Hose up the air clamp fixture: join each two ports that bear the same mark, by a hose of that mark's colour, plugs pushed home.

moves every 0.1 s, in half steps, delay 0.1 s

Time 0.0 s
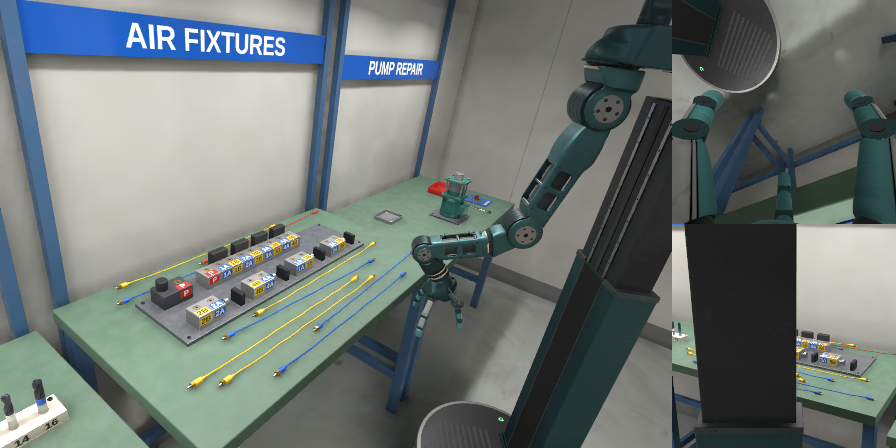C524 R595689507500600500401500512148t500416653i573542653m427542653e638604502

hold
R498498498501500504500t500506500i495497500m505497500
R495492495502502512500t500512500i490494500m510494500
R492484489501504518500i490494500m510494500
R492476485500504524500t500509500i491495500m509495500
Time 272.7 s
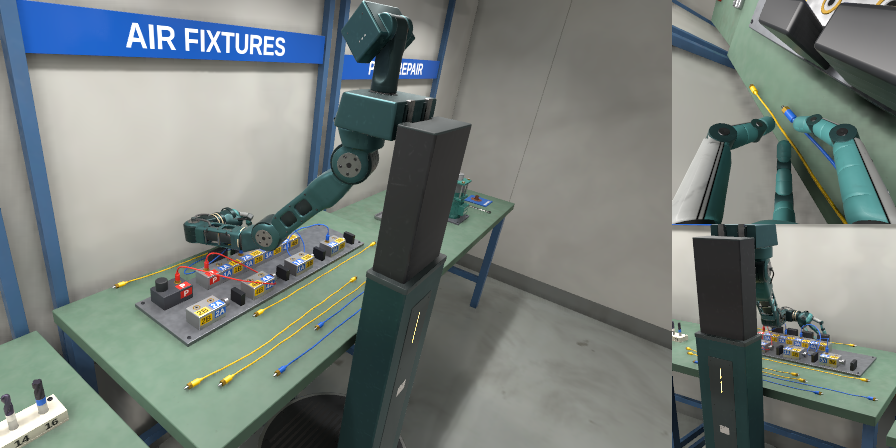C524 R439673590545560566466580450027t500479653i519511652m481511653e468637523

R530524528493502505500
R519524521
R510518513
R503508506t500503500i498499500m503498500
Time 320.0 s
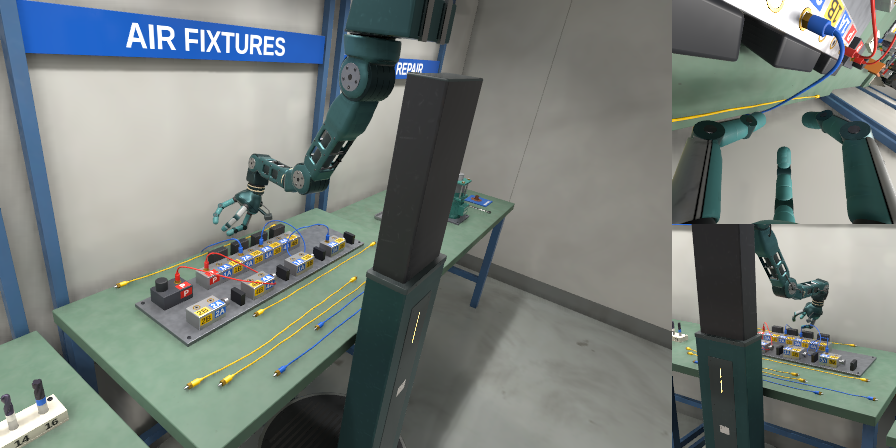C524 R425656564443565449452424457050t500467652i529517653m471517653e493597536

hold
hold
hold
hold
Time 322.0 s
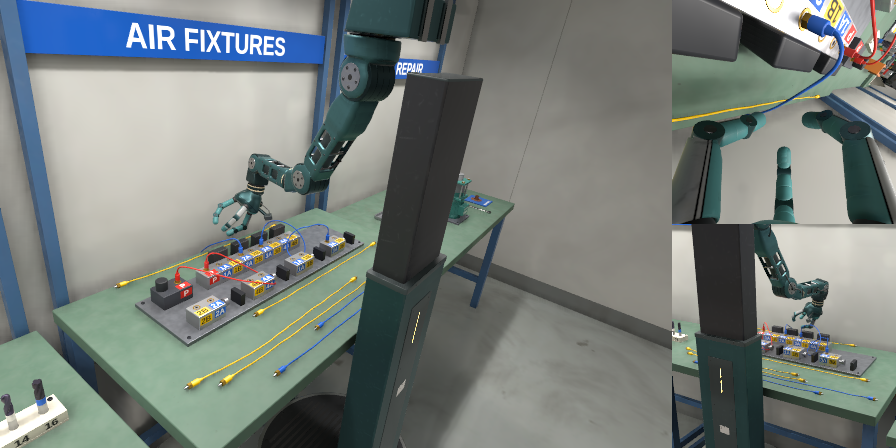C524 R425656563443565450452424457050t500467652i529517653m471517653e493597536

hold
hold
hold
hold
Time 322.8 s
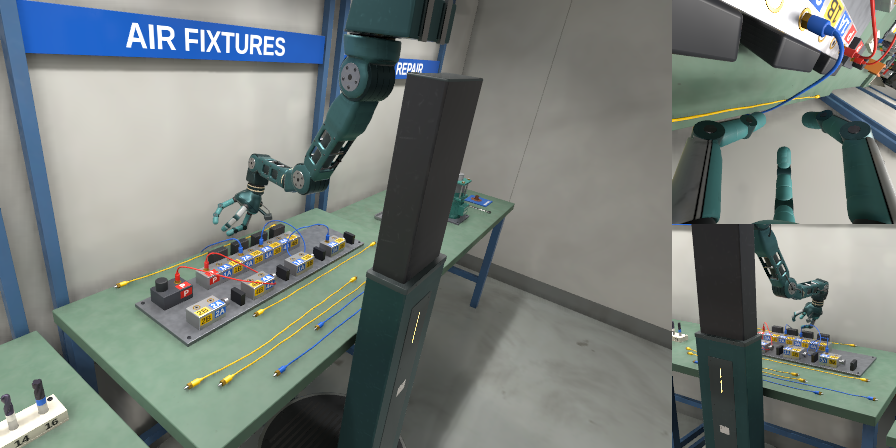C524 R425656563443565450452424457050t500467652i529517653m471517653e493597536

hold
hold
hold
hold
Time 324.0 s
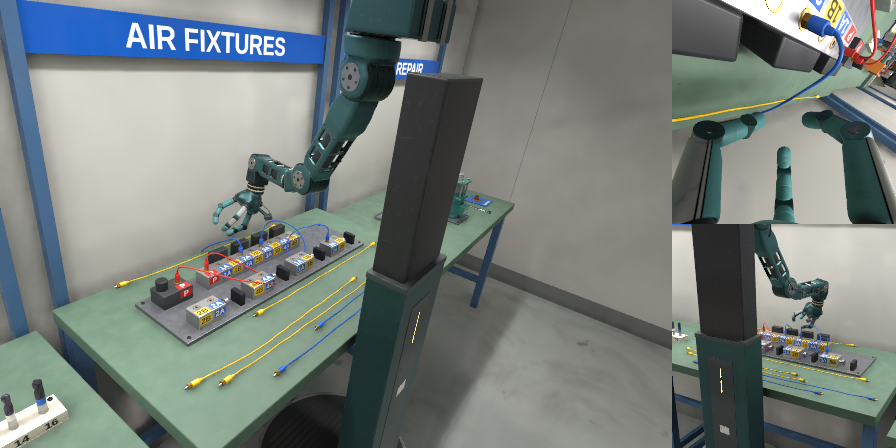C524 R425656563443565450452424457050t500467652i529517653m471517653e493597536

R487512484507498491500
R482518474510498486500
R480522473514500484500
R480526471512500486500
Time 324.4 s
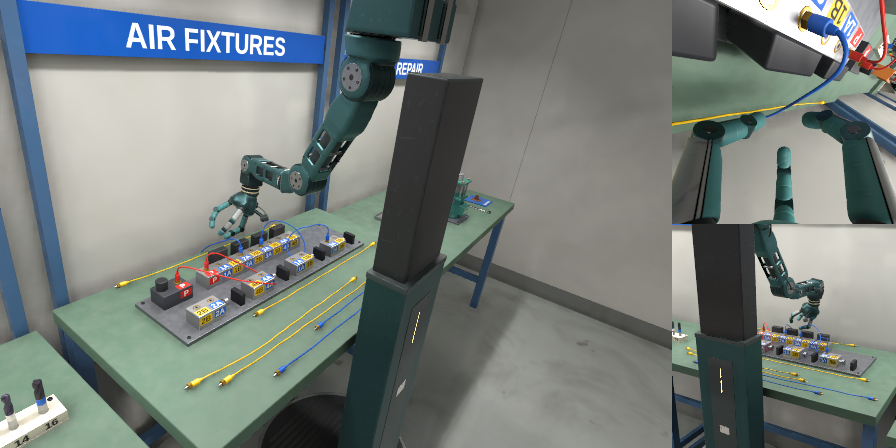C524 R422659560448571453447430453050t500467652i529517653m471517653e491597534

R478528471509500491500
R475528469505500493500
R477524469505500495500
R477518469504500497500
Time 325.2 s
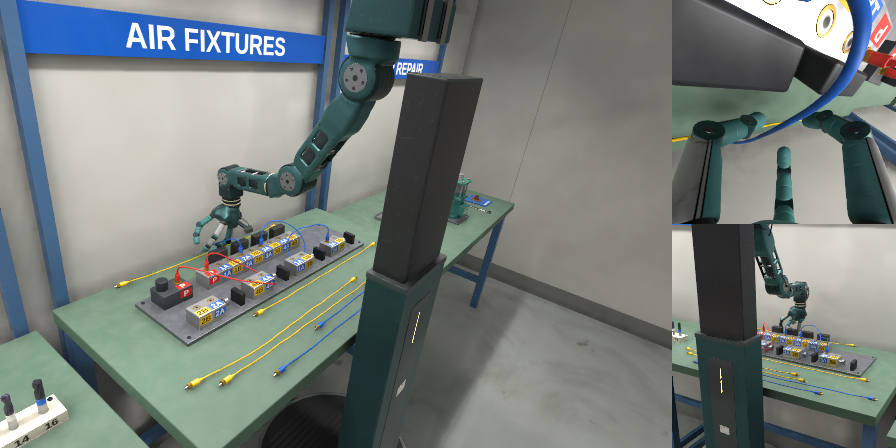C524 R413668547454579458441438448050t500467652i529517653m471517653e484595529

R497500494
hold
Rt500503500i497498500m503498500
Rt500505500i495497500m505497500
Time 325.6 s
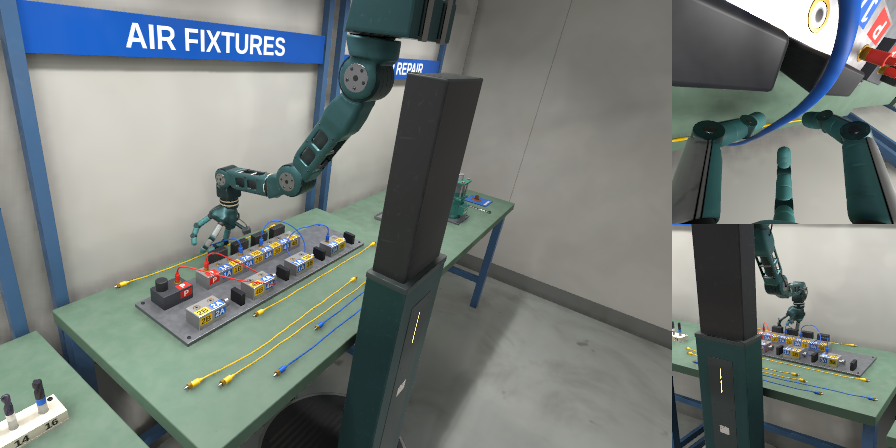C524 R412668546454579458441438448050t500467652i529517653m471517653e483595528

hold
Rt500505500i495497500m505497500
Rt500505500i495497500m505497500
Rt500505500m505497500
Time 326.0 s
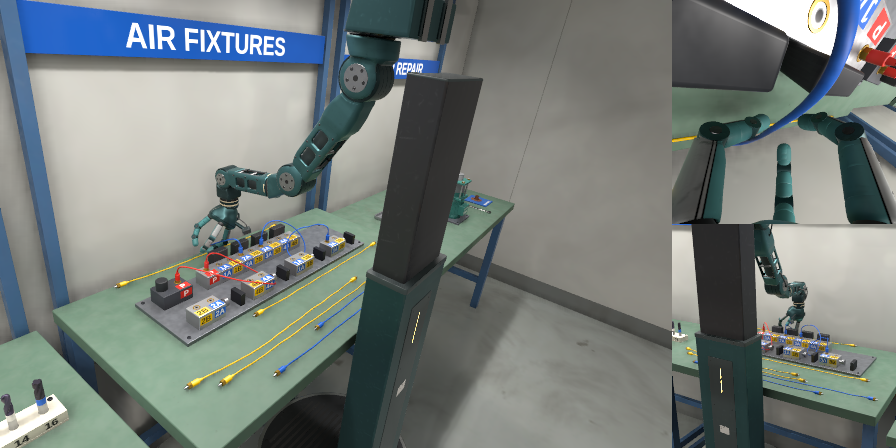C524 R412668546454579458441438448037t500473652i523513653m477513653e483595528

Rt500505500i495497500m505497500
Rt500505500i495497500m505497500
Rt500505500i495497500m505497500
Rt500505500i495497500m505497500
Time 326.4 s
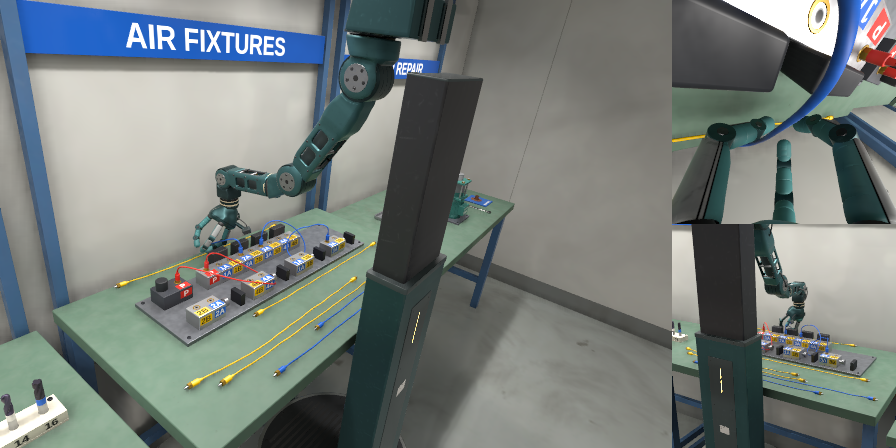C524 R412668546454579458441438448024t500479652i518510653m483510653e483595528

Rt500505500i495497500m505497500
Rt500505500i495497500m506497499
Rt500505500i495497499m505497499
Rt500505500i496497499
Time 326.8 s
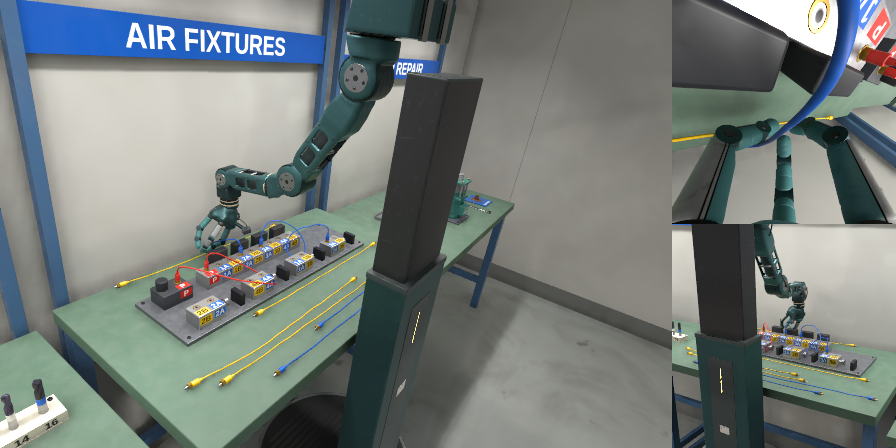C524 R412668546454579458441438448012t500485652i512507653m488507653e483595528

Rt500501500i499499500m501499500
Rt500503498i495497497m505497497
Rt500502500i499499500m501500500
Rt500504499i496498498m504498498
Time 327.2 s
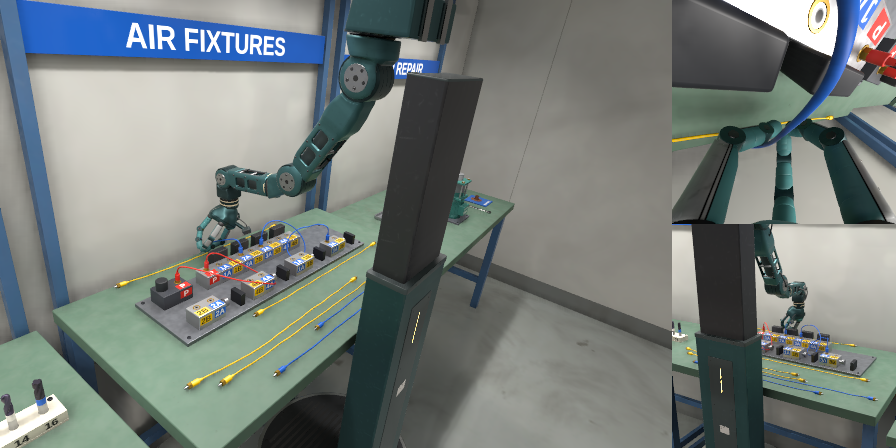C524 R412668546454579458441438448003t500489652i508505651m492504651e483595528

Rt500506497i493496496m507496496
Rt500510495i488493493m512493493
R498498500t500500501i500500501m500500501
R494490499495500507500t500503499i496497498m504497498
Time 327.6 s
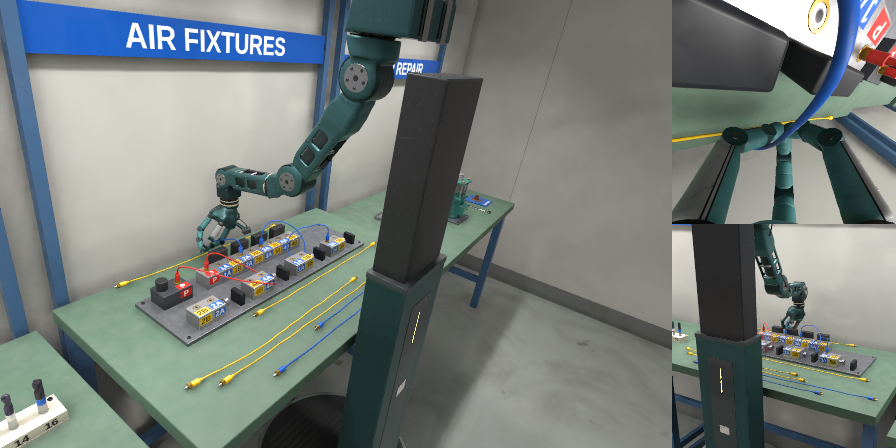C524 R412668546454579458441438448000t500492651i506504651m494504651e483595528

R488480498488500514500t500507496i490494494m510494494
R485470496481500521500t500499501i501501501m499501501
R481464497477500526500
R479460497477500526500
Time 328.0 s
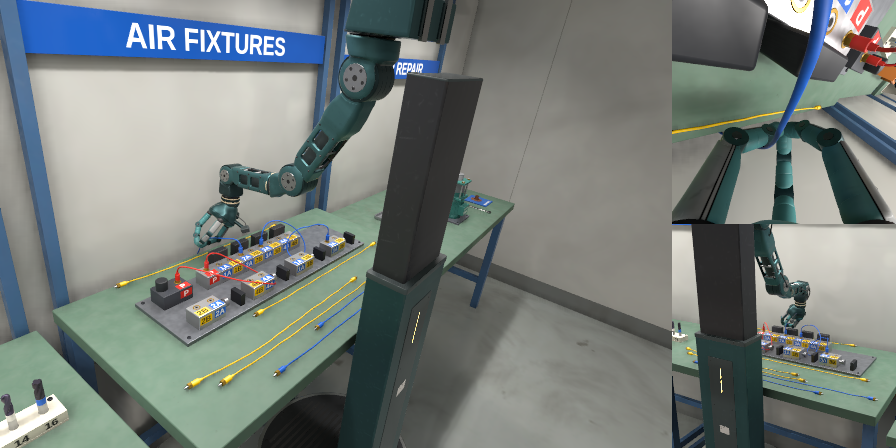C524 R409663545446569451449427454001t500491652i507504652m493504652e484596529

R475458498479500525500
R473456496479500525500
R475456494477500526500
R478454491481500521500
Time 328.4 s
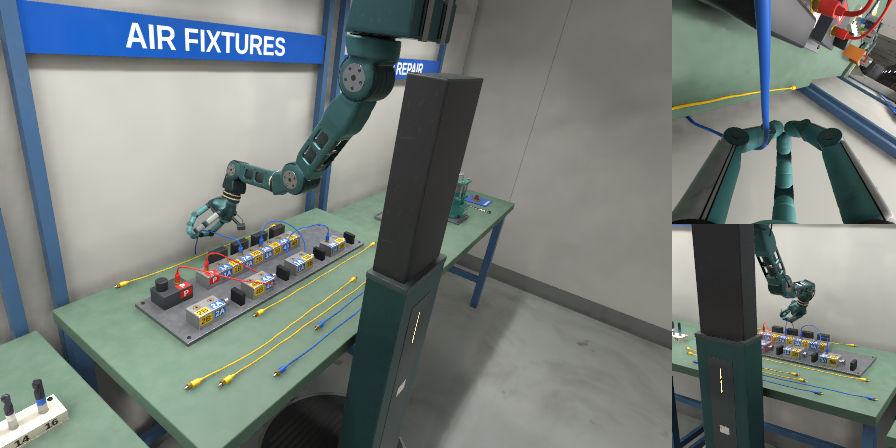C524 R404653544435549442463413467003t500490653i508505653m492505653e486595532

R480456487484498516500
R480460485488496514500
R481464483488496514500
R483468482490496512500t500500499
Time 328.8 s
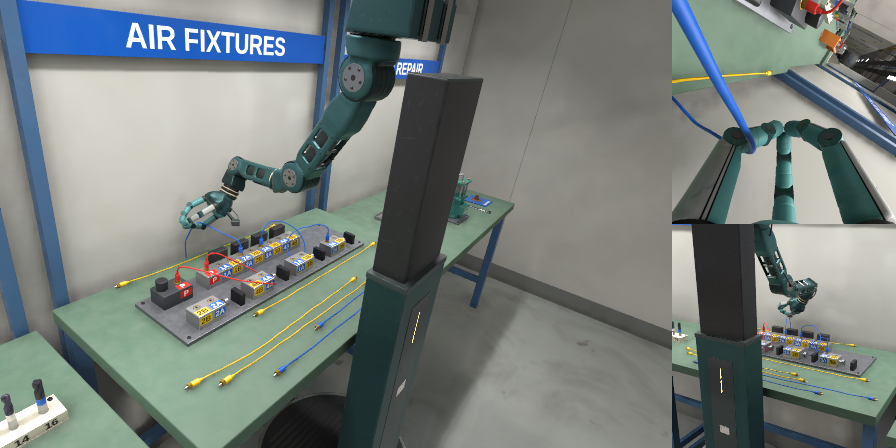C524 R400644541431535436474406477003t500490653i508505653m492505653e486595533

R486474484491498509500
R491484491495498505500
hold
Rt500501500
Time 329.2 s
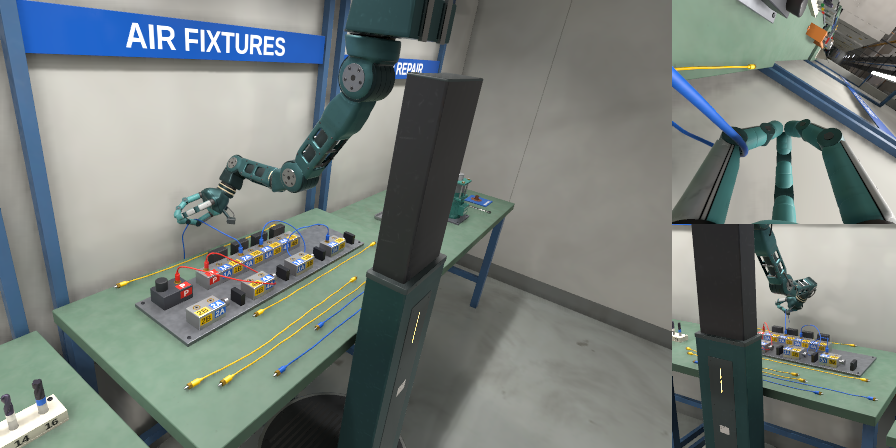C524 R398639538431527433480404481003t500489652i508505653m492505653e485594533

hold
hold
hold
hold
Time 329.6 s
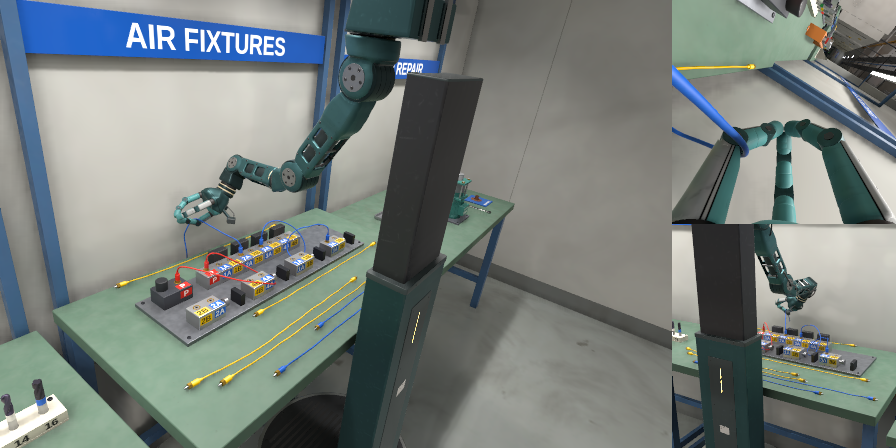C524 R398639539431527433480404482002t500490652i508505653m492505653e485594534

hold
hold
hold
hold
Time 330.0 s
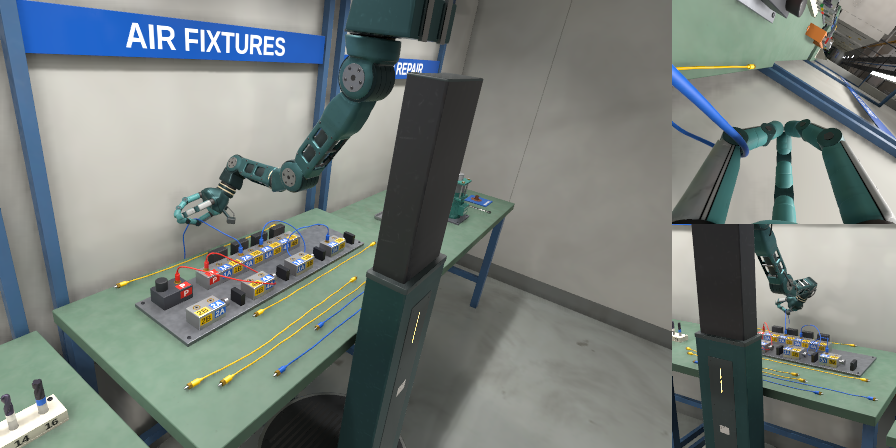C524 R398639539431527433480404482002t500490652i508505653m492505653e485594534

Rt500501501
hold
hold
hold
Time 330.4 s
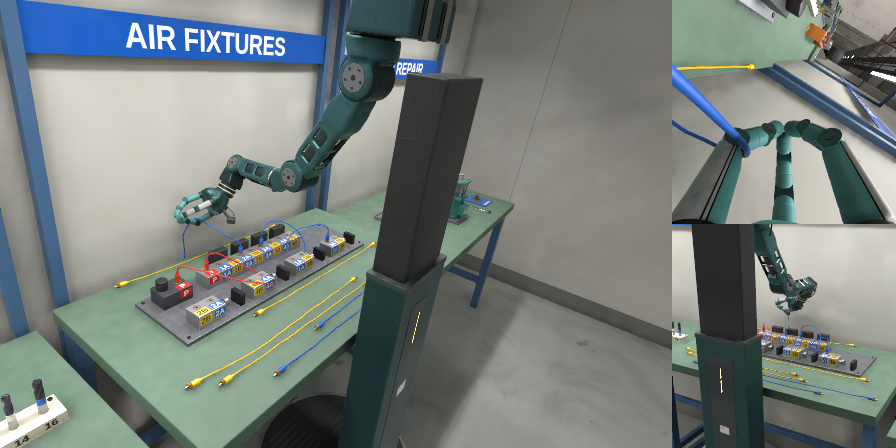C524 R398639539431527433480404482002t500490653i508505653m492505653e485594534

hold
Rt500500499
hold
hold
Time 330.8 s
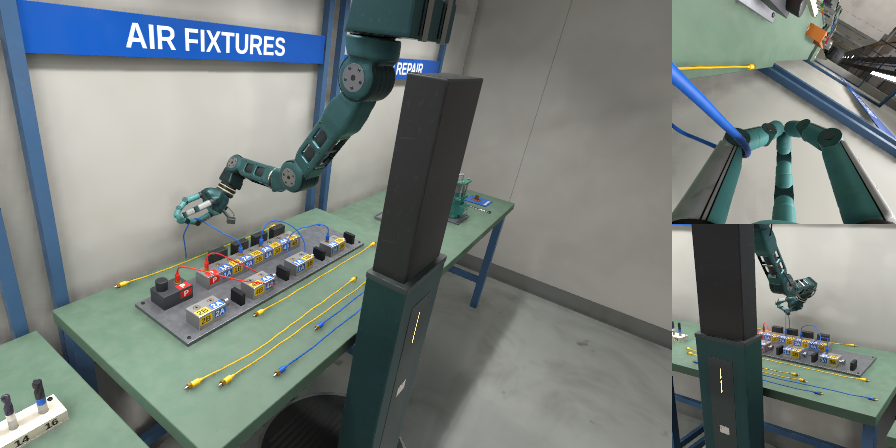C524 R398639539431527433480404482002t500490653i508505653m492505653e485594534

hold
hold
hold
hold
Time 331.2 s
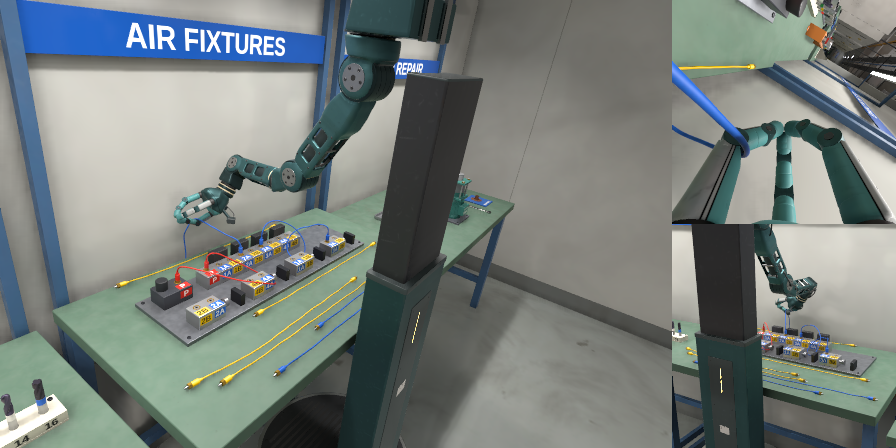C524 R398639539431527433480404482002t500490652i508505653m492505653e485594534

hold
hold
hold
hold
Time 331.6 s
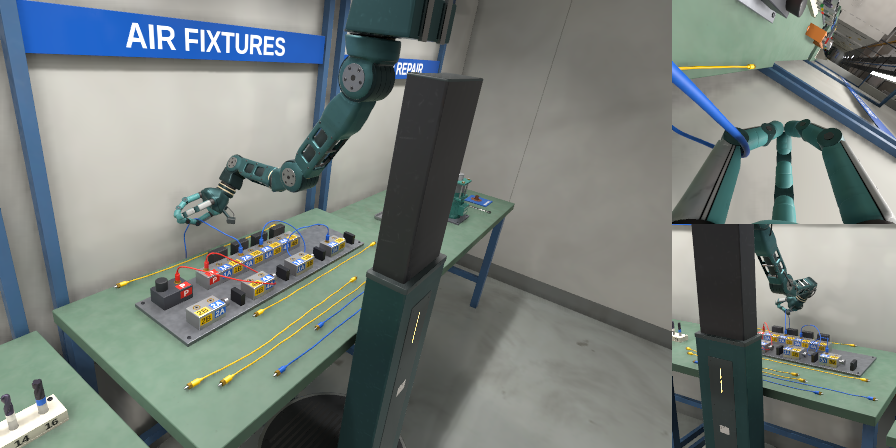C524 R398639539431527433480404482002t500490652i508505653m492505653e485594534

hold
hold
R495496495
R488490490
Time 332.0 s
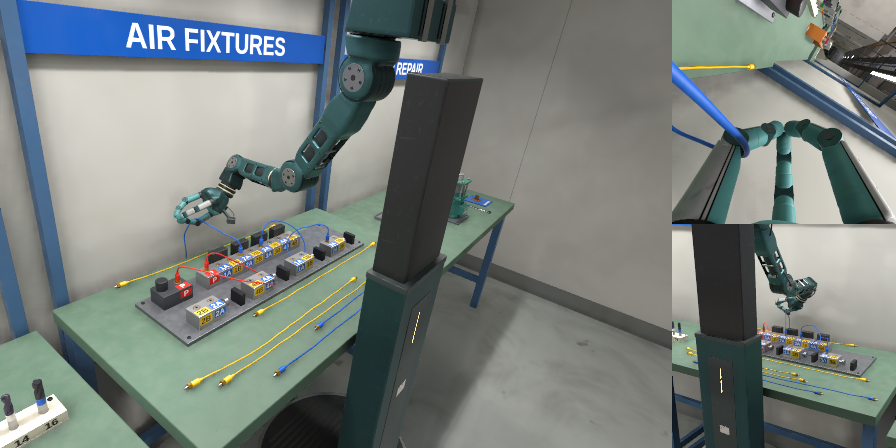C524 R398639539431527433480404482002t500490652i508505653m492505653e485594534

R486486484500498502500
R483484482
R481484483498498502500
R479484481
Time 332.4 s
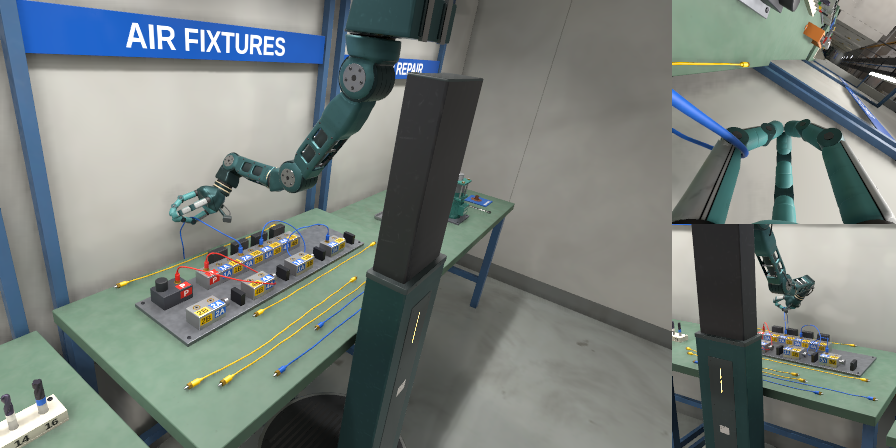C524 R395637535431527433481404481003t500490652i508505653m492505653e484594532

R479482479498498502500
R478482477
R478480477
R478480477500496502500
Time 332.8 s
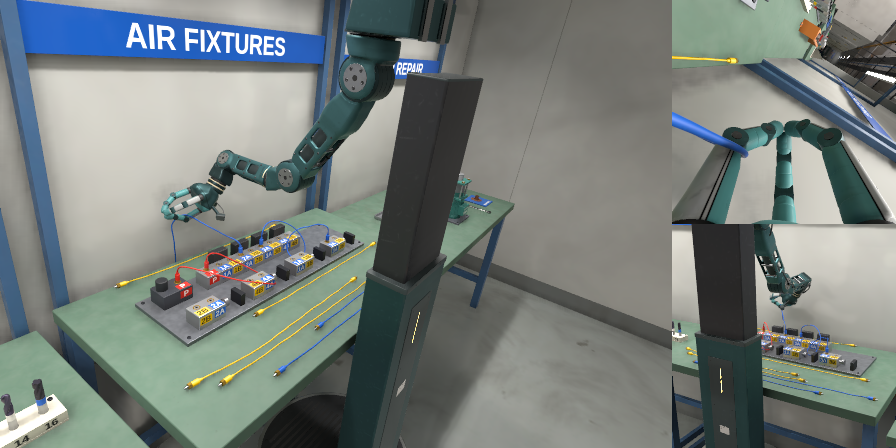C524 R391633531431525432482403483003t500490652i508505653m492505653e482594531

R478480473498496502500
R478480473
R478480473500498500500
R476478473
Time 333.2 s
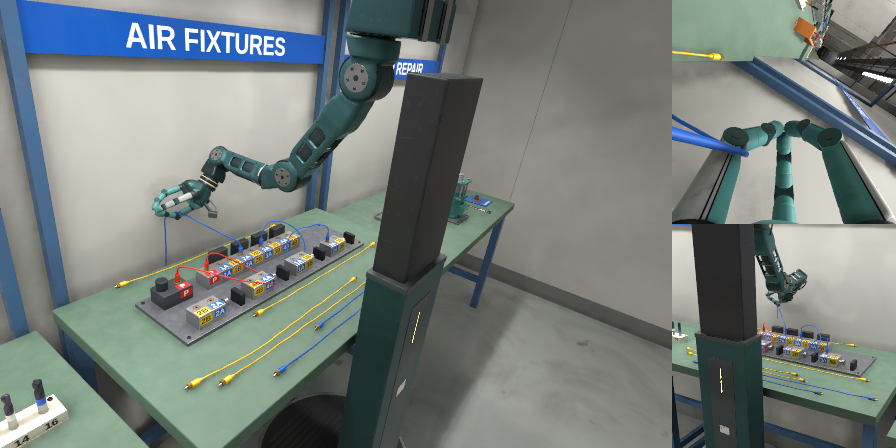C524 R386629525432524431483403483003t500490652i508505653m492505653e480593529

R476478471500498500500
R477480469500496500500
R478480471
R478478471500498500500
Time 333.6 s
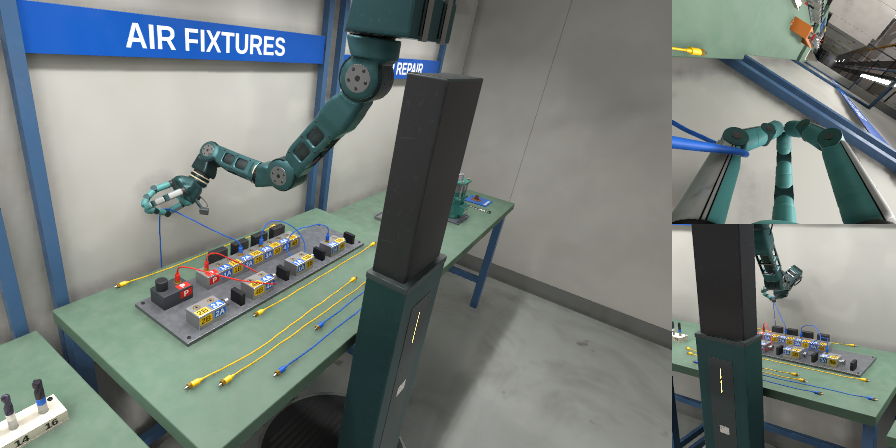C524 R382624519434524429483403482003t500490652i508505653m492505653e477592528

R476478471500498500500
R475478469
R476478471500498500500
R476478471
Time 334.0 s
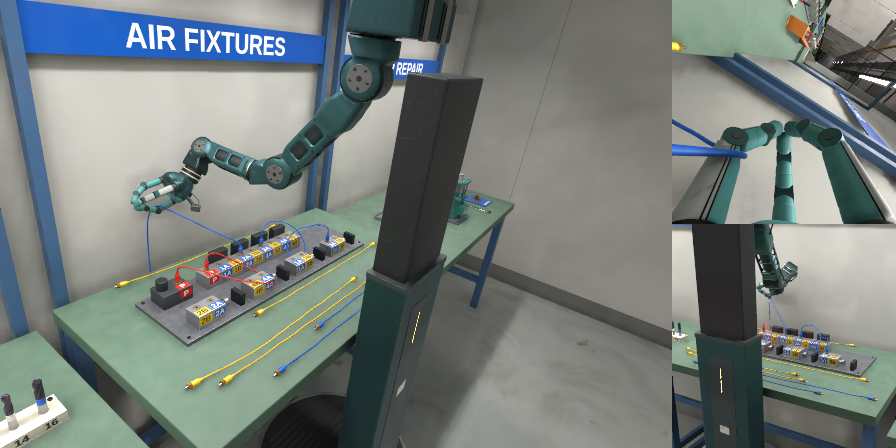C524 R377620513434524429483403482003t500490653i508505653m492505653e473590526

R476478471500498500500
R478478471
R478478473500498500500
R480480475
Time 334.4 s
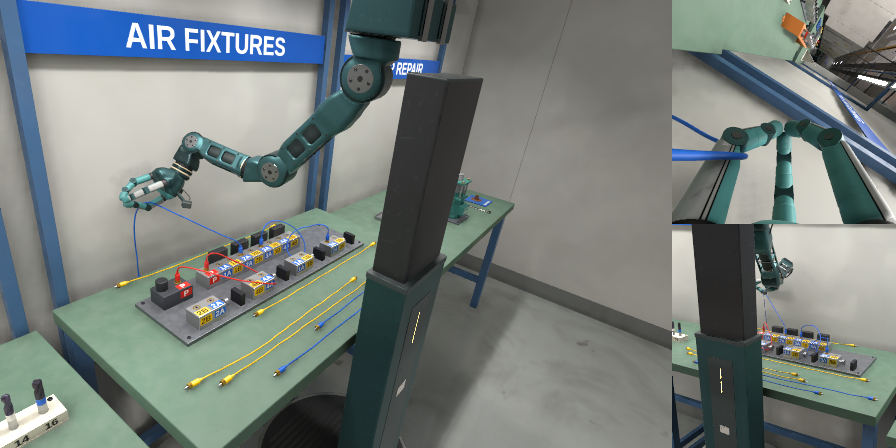C524 R373616508435524428484403483003t500490653i508505653m492505653e470588524

R480482477
R483484478t500502499
R485482478500498500500
R485484480
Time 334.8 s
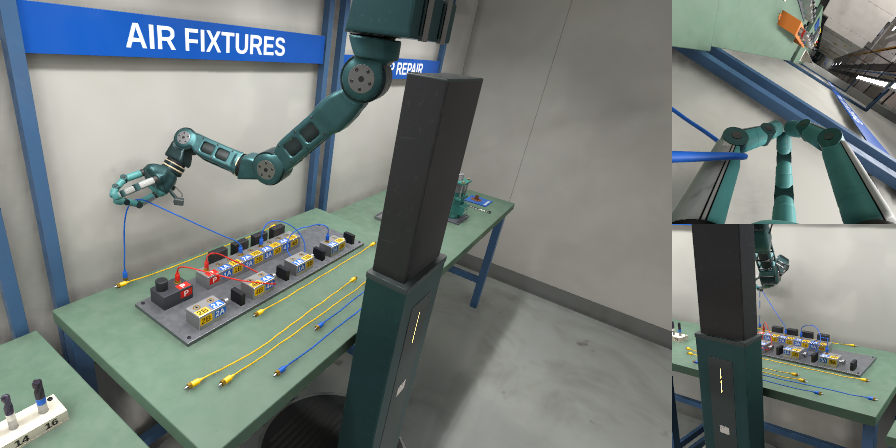C524 R370612503435524427484403482003t500490652i508505653m492505653e467586522

R485486482
R487488484t500501500
R493492491
hold
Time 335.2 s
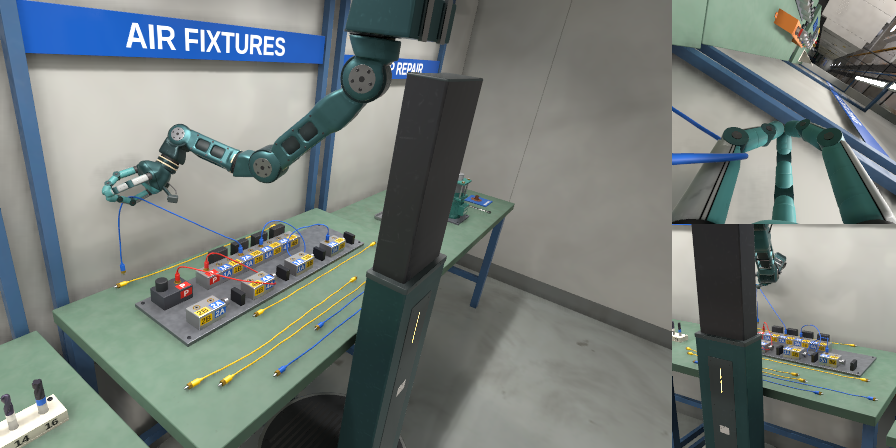C524 R367610499436524427484403483002t500491652i508505653m492505653e465585521

hold
hold
R498500498
hold
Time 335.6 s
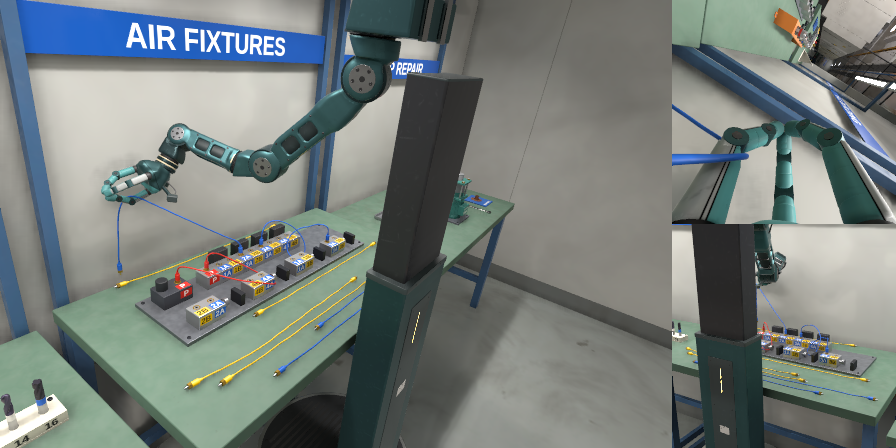C524 R367609499436524427484403483002t500491652i508505653m492505653e464585521

Rt500500501
Rt500500501
Rt500500499
Rt500500499
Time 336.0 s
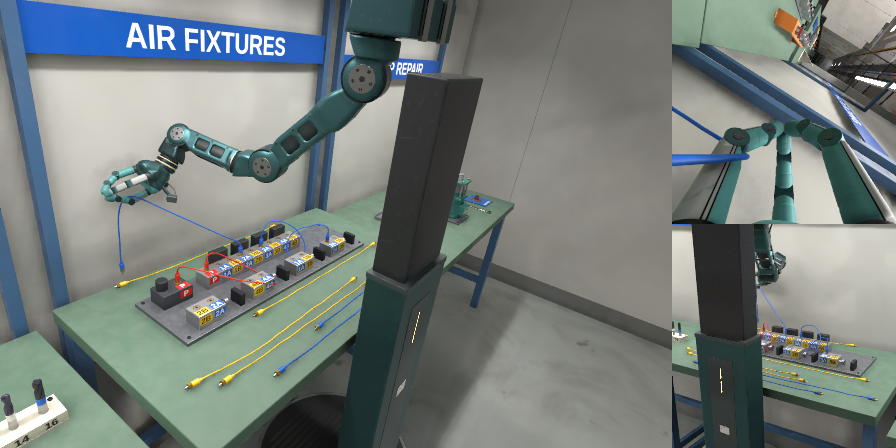C524 R367609499436524427484403483003t500490653i508505653m492505653e464584521

hold
hold
hold
hold
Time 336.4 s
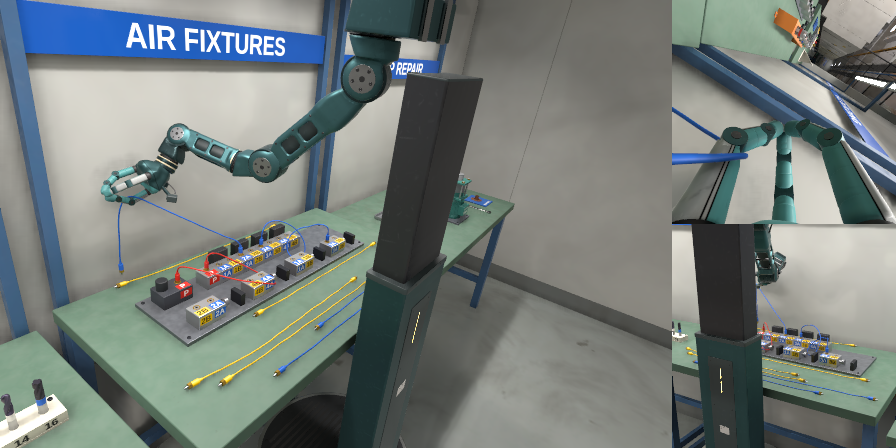C524 R367609499436524427484403482003t500490652i508505653m492505653e464584521

Rt500501500
hold
hold
hold
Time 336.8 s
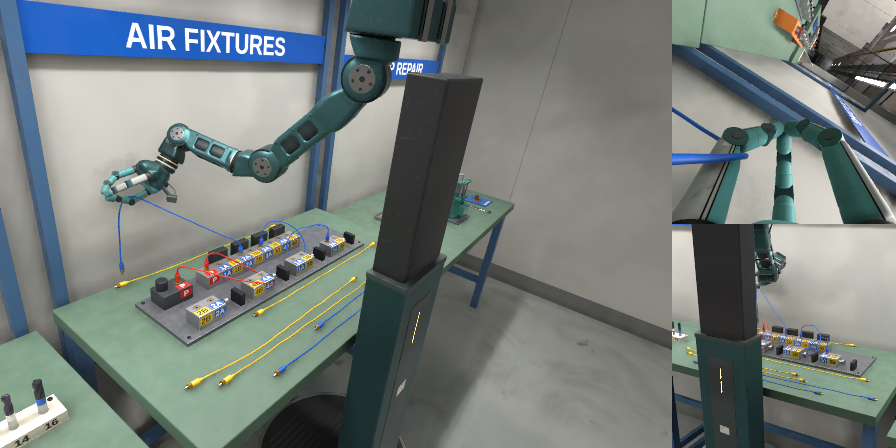C524 R367609499436524427484403482002t500490652i508505653m492505653e464584521

hold
R497500482502496500500
R497502464504492499500
R495504450504490497500
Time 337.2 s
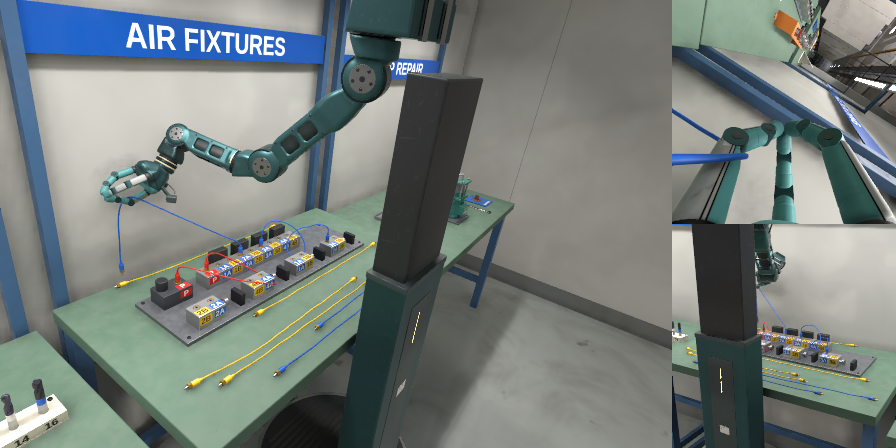C524 R367610497437524426484403482002t500490652i508505653m492505653e464584520

R496506446504490497500
R497508440504488497500
R499510439506488497500
R503510437506486497500
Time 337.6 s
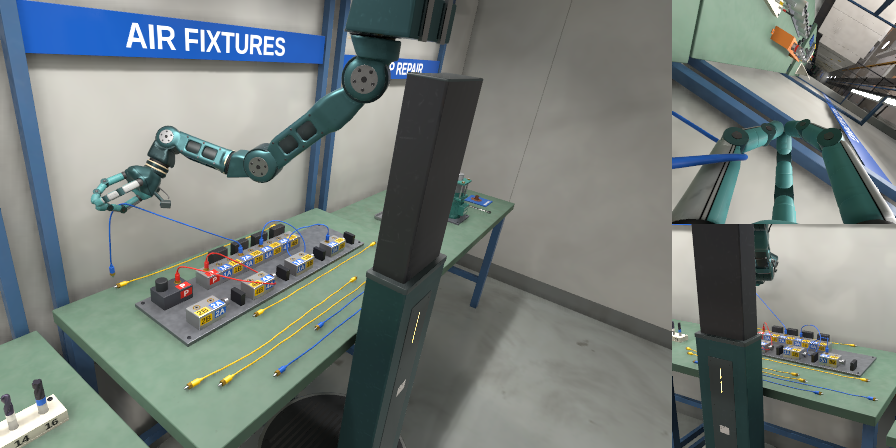C524 R367611486444527422484404478002t500490652i508505653m492505653e462583516

R509510436505486495500
R513514435505484495500
R518516433508484497500
R522518430508482497500
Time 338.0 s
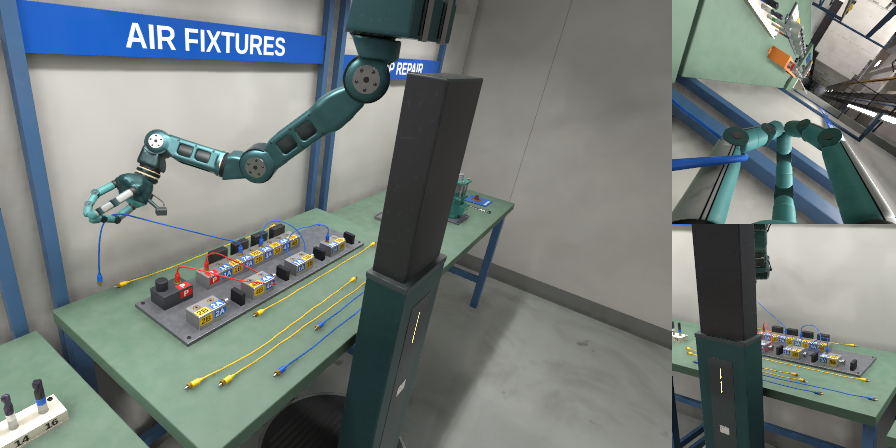C524 R369614473453532418484405473002t500490652i508505653m492505653e460582511

R528522429508482497500
R530524431508480497500
R535528432510480497500
R535528436510482497500
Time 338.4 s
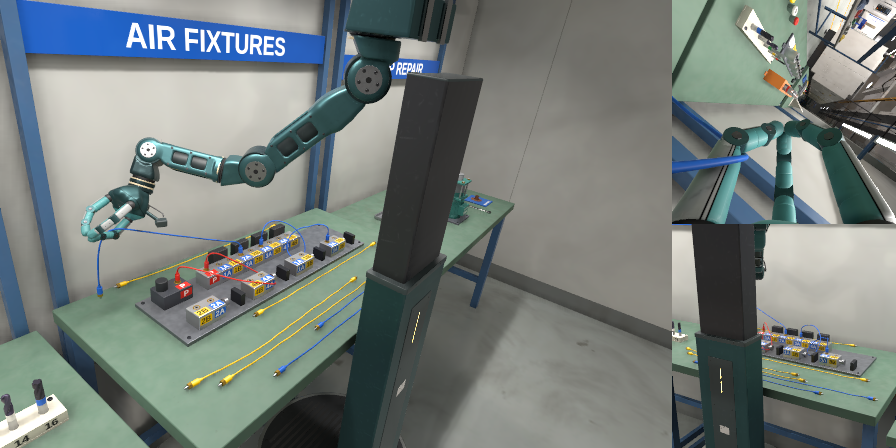C524 R376619459465537414486407465002t500490652i508505653m492505653e460582505

R537530438510482497500
R538532444510482497500
R539532448508484497500
R538534454510486497500
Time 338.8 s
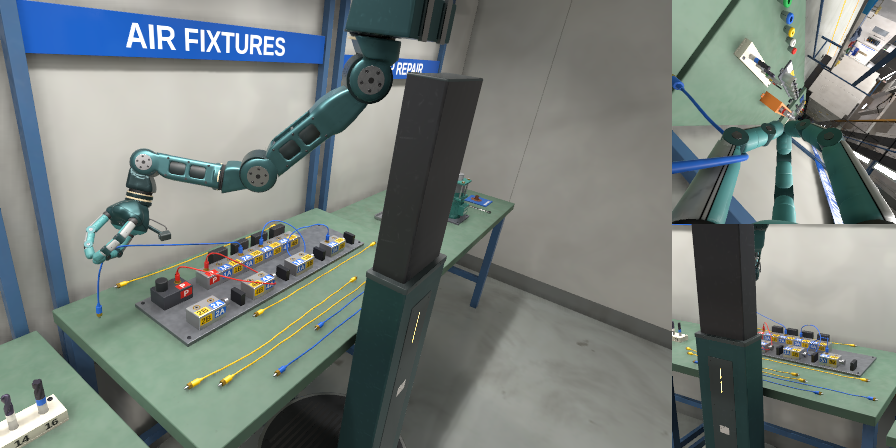C524 R384625447477544413489410458002t500490652i508505653m492505653e461583498

R536536458510488497500
R535538461510490497500t500500501
R533540463510490499500
R530538467510490499500
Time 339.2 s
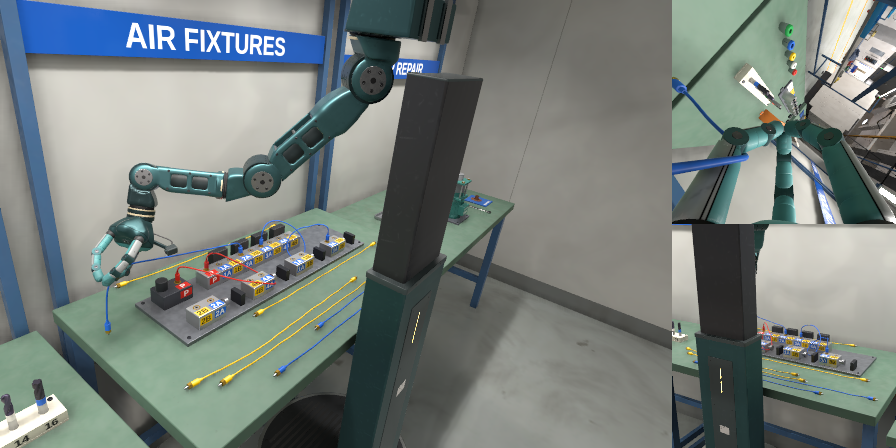C524 R392633439485550415491413451003t500490653i508505653m492505653e464585494

R528536472510492499500
R526534474508494499500t500501499
R523530478506494499500
R514518488
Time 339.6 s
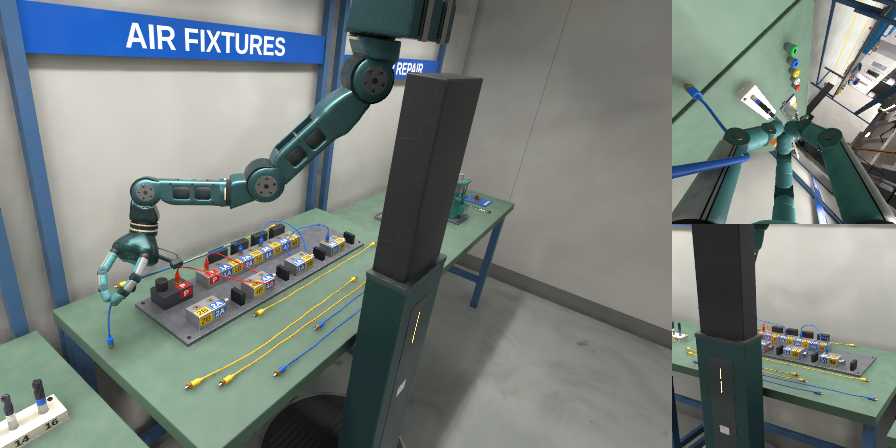C524 R398641433490555417494416446002t500490653i508505653m492505653e466586490

R504506497502498500500t500500499
hold
hold
hold
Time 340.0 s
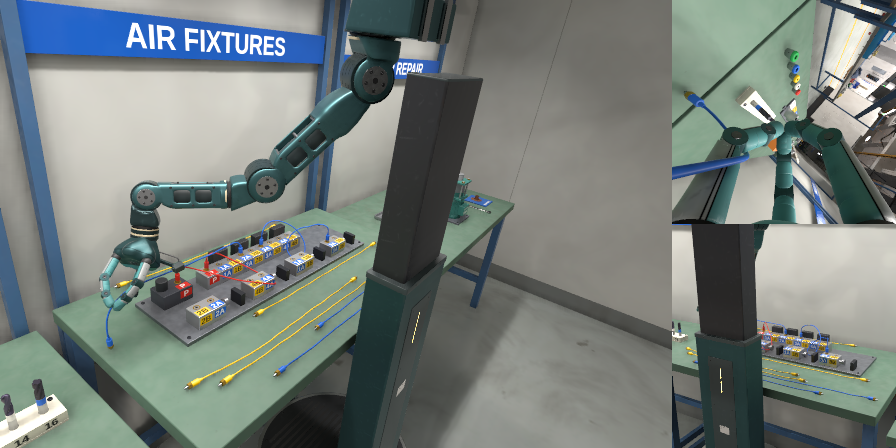C524 R400642432491556417494417445002t500490652i508505653m492505653e466586489

hold
R510502511502500500500
R519506521506498499500
R527512532506496499500t500500501
R528514536506496499500
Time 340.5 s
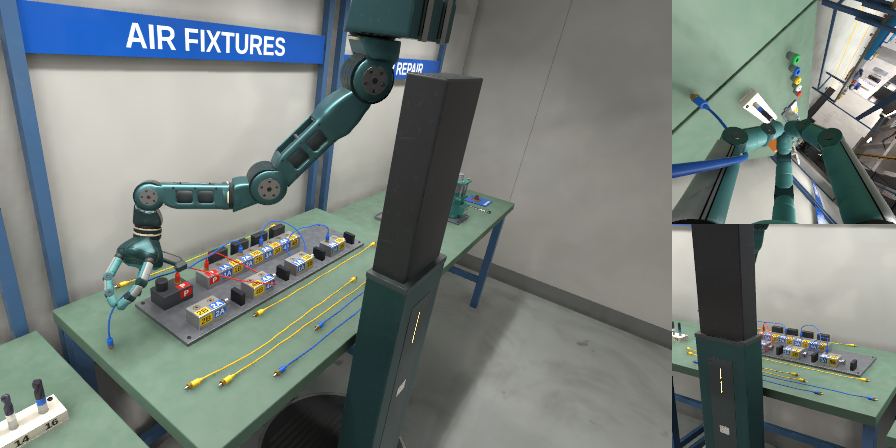C524 R401643434492557418494418443002t500490652i508505653m492505653e468588490

R530518540508496499500
R530520540512496498500
R530528540514494498500
R526532541516492500500
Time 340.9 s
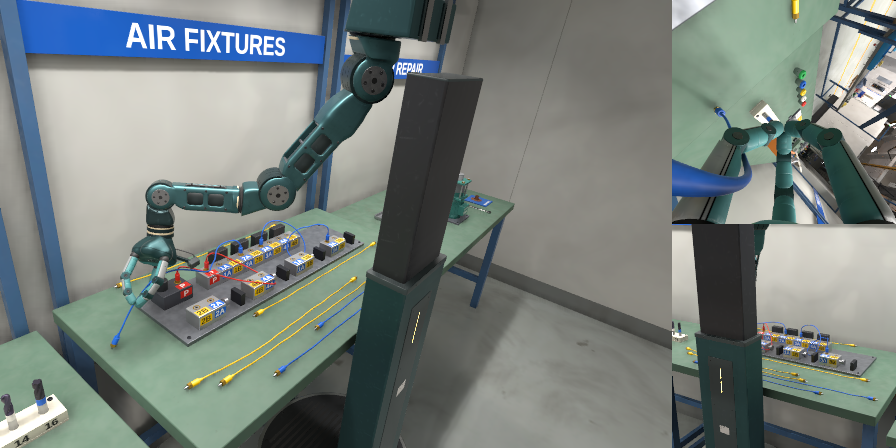C524 R407647442494562422496422438003t500490653i508505653m492505653e474592493

R524536543516490500500
R524538541518490499500
R522538539522490499500
R519536536528490500500
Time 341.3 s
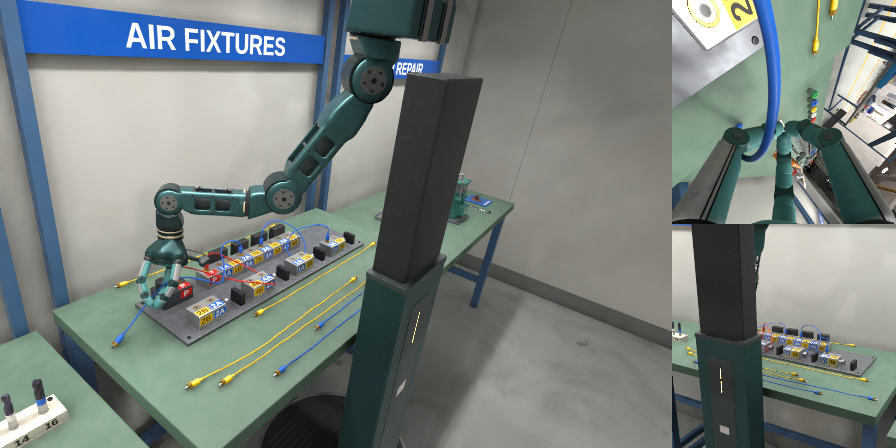C524 R413654451499571429499429429003t500490653i508505653m492505653e477595495

R515536532531490502500
R512536529529490502500
R510532527524492500500
R507526521520492501500t500498500i502501500m498501500
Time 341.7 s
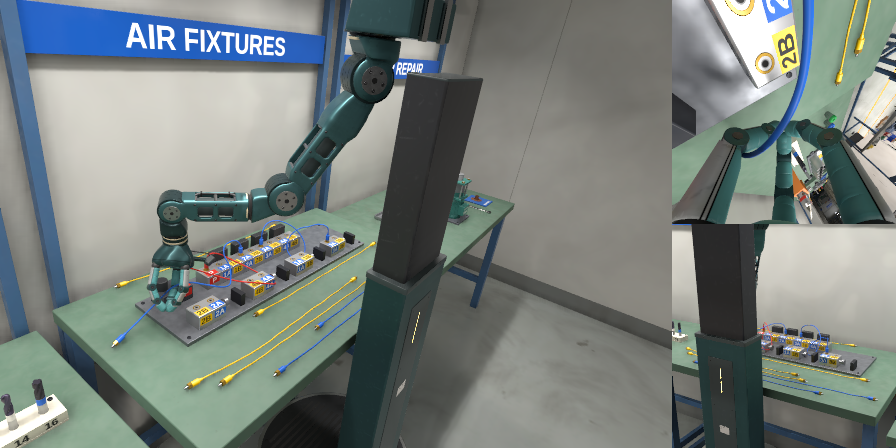C524 R416662459503583445506445417002t500490653i508505653m492505653e478595494

R504516514t500492500i507504500m493504500
R501506504504498499500t500487500i511507500m488507500
R502500502
Ri507504500
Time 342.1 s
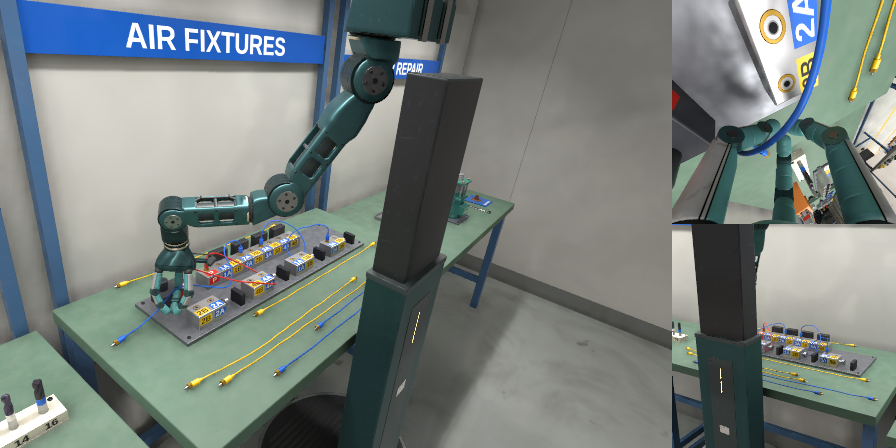C524 R417666462505588453509453412015t500483653i513508652m487508652e478595493

hold
hold
hold
R500500502502500502500
